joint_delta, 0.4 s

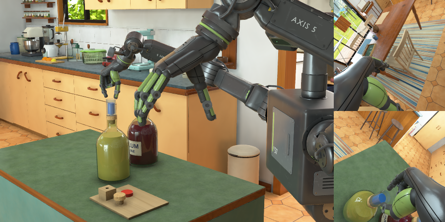R joints 117 60 -96 59 -109 82 -143, 561 -561 328, 1 1 -100, 77 -64 0, 19, tips 15 23 124, 15 70 125, 7 44 65, -10 41 58, -22 40 52. L joints -6 123 41 91 114 -83 22, 421 371 463, 0 0 -100, -100 0 0, 96, tips 15 12 123, 21 -106 124, 4 -106 125, -13 -107 122, -28 -104 102. Torso joints 395. Base. Camera 506 1123 643, -9 -97 -22, -100 9 -2

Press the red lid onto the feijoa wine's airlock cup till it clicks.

R508490503483501508489502t500499500i500501500m500500505r500500506l501498506 B500500500
